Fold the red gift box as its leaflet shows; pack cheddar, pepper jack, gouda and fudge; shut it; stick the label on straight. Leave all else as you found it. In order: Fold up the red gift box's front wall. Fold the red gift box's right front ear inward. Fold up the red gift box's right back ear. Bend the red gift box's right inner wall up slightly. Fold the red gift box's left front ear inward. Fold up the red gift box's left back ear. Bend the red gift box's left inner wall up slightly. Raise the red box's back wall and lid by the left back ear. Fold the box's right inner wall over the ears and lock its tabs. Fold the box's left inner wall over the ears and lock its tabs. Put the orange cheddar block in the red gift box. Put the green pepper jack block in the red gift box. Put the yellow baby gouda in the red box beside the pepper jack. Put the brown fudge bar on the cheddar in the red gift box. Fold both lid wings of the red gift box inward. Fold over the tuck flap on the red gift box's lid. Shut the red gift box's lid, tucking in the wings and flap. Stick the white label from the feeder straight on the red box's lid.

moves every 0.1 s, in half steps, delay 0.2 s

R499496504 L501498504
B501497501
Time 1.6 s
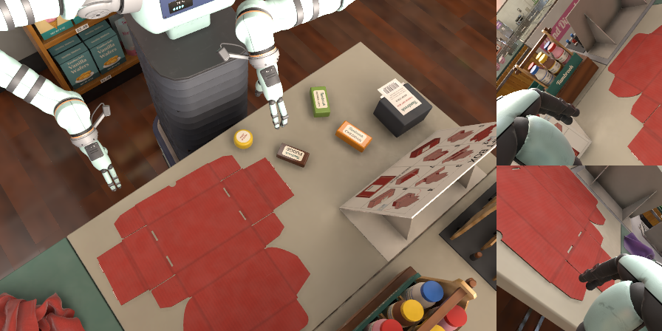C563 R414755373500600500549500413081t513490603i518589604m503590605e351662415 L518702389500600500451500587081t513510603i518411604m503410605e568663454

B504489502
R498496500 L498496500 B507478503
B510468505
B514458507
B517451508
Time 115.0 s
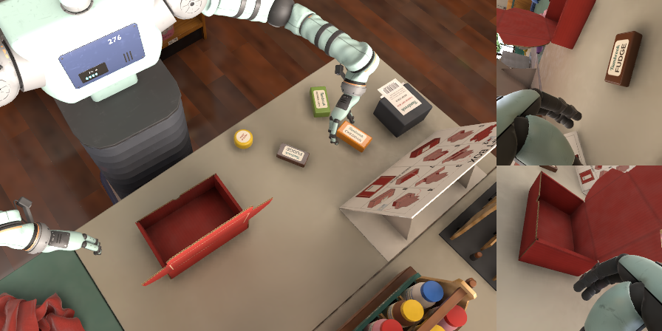C563 R409743317500600500600500498054t513506604i518573605m503573605e319711342 L576753408530592474565500576076t512505605i517417606m503417605e528717484

L530534521497496494500
L512536510
L503528504
L498514500
L498502500
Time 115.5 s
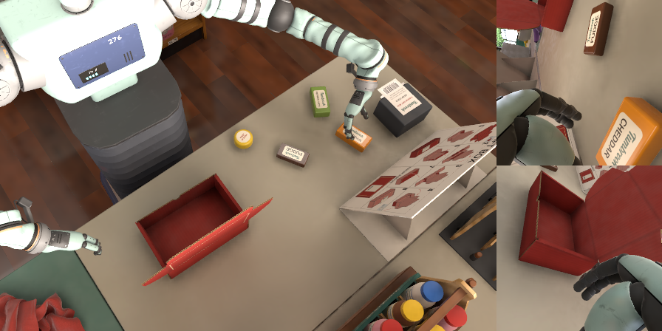C563 R409743317500600500600500498054t513506604i518573605m503573605e319711342 L587761414535589472563500578076t512505605i517417606m503417605e527719482

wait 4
R498498500 L498496502
R496500501 L499494504
hold
hold
L496516499m501502501
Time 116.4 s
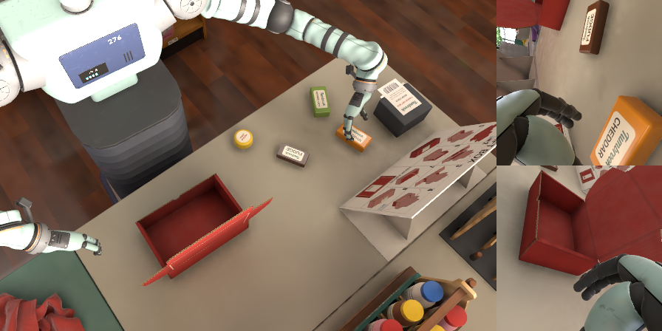C563 R409744317500600500600500498054t513506604i518573605m503573605e319711342 L587762415535589472563500578076t512505605i517417606m503417605e527720481

L494534499t500494500i500506500m501507501
L496536501t500489500i500511500m500512500
L498532500m500511500
L498526500t500491499i500509499m500511499
L498518500t500491500i500508500m500505500
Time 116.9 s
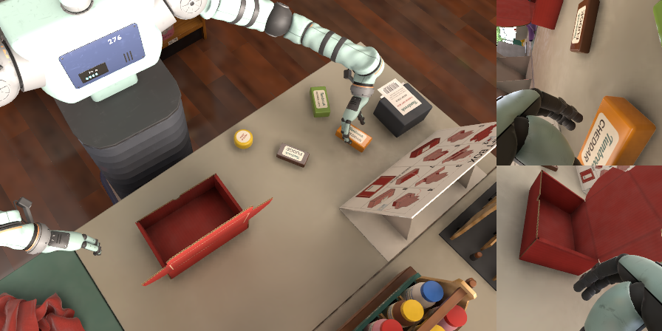C563 R409744317500600500600500498054t513506604i518573605m503573605e319711342 L586768414535589472563500578065t513500605i517422606m504423606e526722480

L498508502t500497500i500504500m500505500
L498502502t500501500i501500500m500501500
Lt501486498i500510499m500506499
Lt503468493i500520496m500511497
L500498500t504457486i499528493m500515496
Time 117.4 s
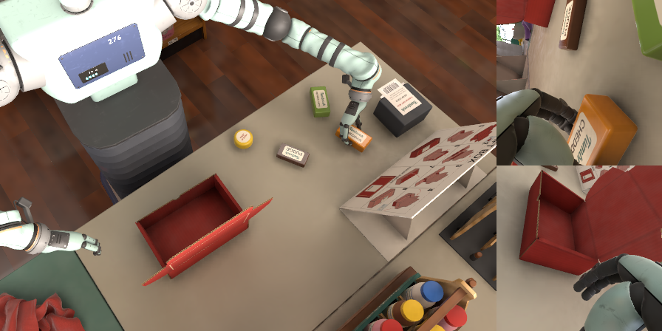C563 R409744317500600500600500498054t513506604i518573605m503573605e319711342 L586773415535589472563500578048t512492605i517431606m503431605e525724478

Lt504462488i499525494m500513497
L498498500t503465490i499524494m500514497
Lt503471493i500520496m501512498
L498496500t502478496i500515498m501509499
L498494500t502484498i500511499m501507499
L498486502t501488498i500508499m500506499
L498474502t500491499i500507499m500505499
L498460500t500493499i500505499m500504499
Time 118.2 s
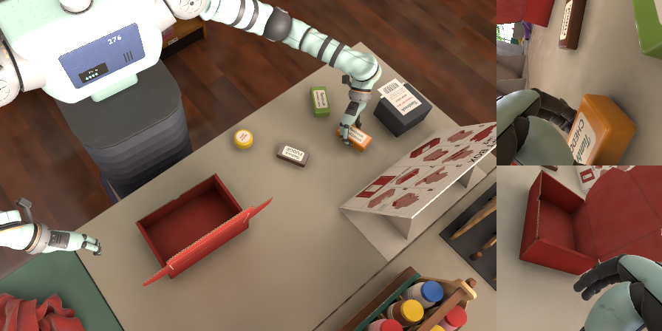C563 R409744317500600500600500498054t513506604i518573605m503573605e319711342 L586773414535589472563500578045t513490605i518433605m504432606e525724478

L498448500t500491499i500506499
L498442500t500485498i500509499m500506499
L498442500t501478496i499513498m500508498
L498464500t501476496i499514498m500509498
L498486502
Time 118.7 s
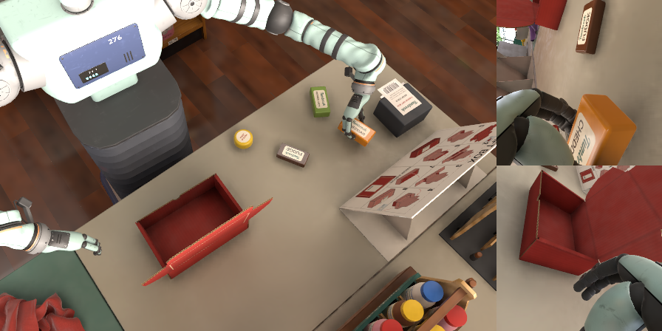C563 R409744317500600500600500498054t513506604i518573605m503573605e319711342 L586763414535589472563500578046t513491604i518433605m504433605e527720481

Lt500478496m500508498
L498496500t500479497i500513498
L491496496t500481498i500511499m500507499
L459492477498502498500t500482498
L424488455500506500500t500483498i500510499m500506499
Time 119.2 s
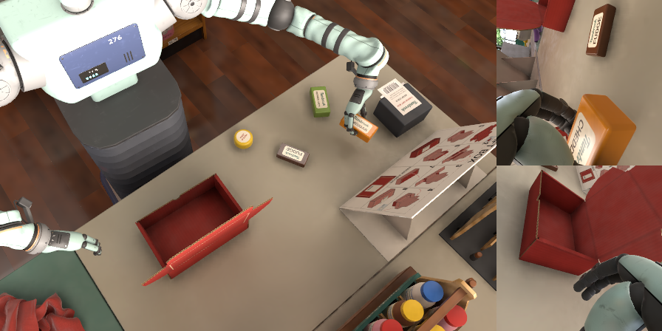C563 R409744317500600500600500498054t513506604i518573605m503573605e319711342 L587759414535589472563500578045t513490604i518433605m503433605e527719482

L408486446500508500500t500484498
L406486442498508500500t500485498i499509499e485520505
L408486442498508500500e487520496
L408486442500508502500e492516491
L406486442500508502500t500484498i500510499
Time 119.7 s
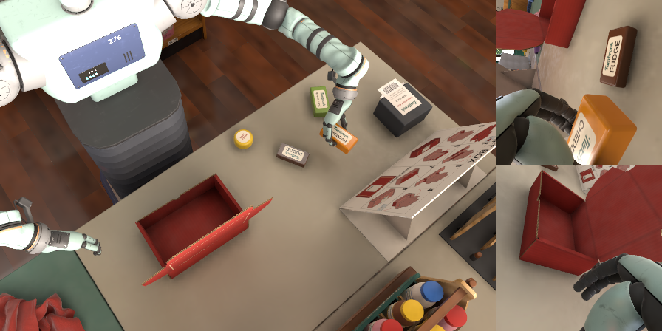C563 R409744317500600500600500498054t513506604i518573605m503573605e319711342 L568757403534589470567499575045t513491605i518433605m503433606e524722486

L408486444498508500500t500482497i500511498m501507498
L408486444498508500500
L408486442498508502500
L408486442498508502500e498520456
L408486444500508500500e497524450
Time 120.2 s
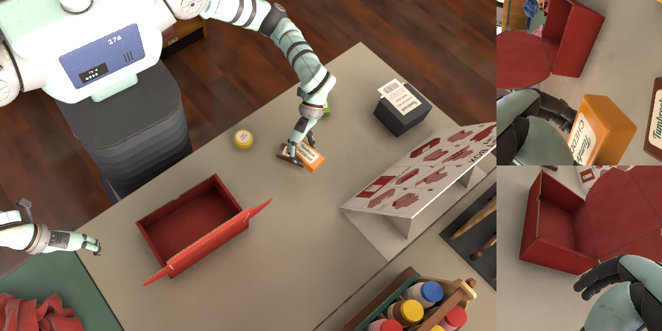C563 R409744317500600500600500498054t513506604i518573605m503573605e319711342 L543754386532589468571499570045t512491604i518434605m504433605e523726482

L408486444500506500500
L408486444498506500500
L408486444498508500500
L410486446500508502500e487520429
L410486446500508502500e480520424
